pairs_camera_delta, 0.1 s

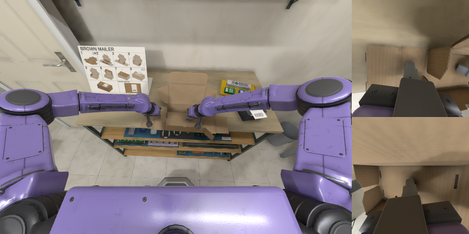R 73 4 745, -42 27 87, 91 16 39, 0. L -109 -6 751, 26 29 92, 96 -1 -27, 0. Base. Head 0 57. Camera 1497, 0 -54 -84

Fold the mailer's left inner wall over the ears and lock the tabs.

R: position x=-10 y=+13 z=+4 rotation rx=-0.7 ry=-0.6 rz=-1.8 grip=+1 | L: position x=-11 y=+14 z=+1 rotation rx=-0.5 ry=-1.0 rz=-1.1 | base forward=+0 left=+0 turn_left=-0.1 | head pan=+0.1 tilt=-0.2
